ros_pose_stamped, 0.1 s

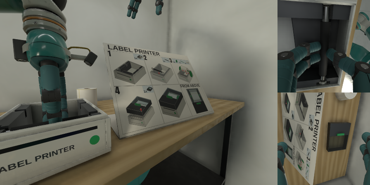R 603 34 385, 22 23 -95, 65 69 32, 126, tips 0 -75 146, 12 74 147, -12 74 147. L 353 174 75, -12 -12 -98, -73 -66 17, 7, tips 0 12 143, 12 -12 146, -12 -12 146. Base. Head 6 7. Camera 184 9 145, 99 10 -12, 10 -100 0
right_pose: {position: {x: 0.6034, y: 0.0337, z: 0.3853}, orientation: {x: 0.366, y: 0.917, z: 0.149, w: 0.063}}
right_gripper: {position: 0.1261}
right_thumb: {thumb_x: 0.0000, thumb_y: -0.0749, thumb_z: 0.1456}
right_index: {index_x: 0.0115, index_y: 0.0736, index_z: 0.1467}
right_middle: {middle_x: -0.0115, middle_y: 0.0736, middle_z: 0.1467}
left_pose: {position: {x: 0.3534, y: 0.1737, z: 0.0751}, orientation: {x: 0.911, y: -0.404, z: -0.031, w: 0.081}}
left_gripper: {position: 0.0074}
left_thumb: {thumb_x: 0.0000, thumb_y: 0.0125, thumb_z: 0.1433}
left_index: {index_x: 0.0115, index_y: -0.0121, index_z: 0.1458}
left_middle: {middle_x: -0.0115, middle_y: -0.0120, middle_z: 0.1457}
base: {forward: 0.0000, left: 0.0000, turn_left: 0.000}
head: {pan: 0.099, tilt: 0.121}

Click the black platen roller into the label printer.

right_pose: {position: {x: 0.6034, y: 0.0337, z: 0.3856}, orientation: {x: 0.365, y: 0.917, z: 0.149, w: 0.063}}
left_pose: {position: {x: 0.3553, y: 0.1736, z: 0.0731}, orientation: {x: 0.911, y: -0.403, z: -0.029, w: 0.080}}
left_gripper: {position: 0.0000}
left_thumb: {thumb_x: 0.0000, thumb_y: -0.0240, thumb_z: 0.1188}
left_index: {index_x: 0.0115, index_y: 0.0176, index_z: 0.1285}
left_middle: {middle_x: -0.0115, middle_y: 0.0176, middle_z: 0.1285}
base: {forward: -0.0001, left: 0.0000, turn_left: 0.000}
head: {pan: 0.096, tilt: 0.121}
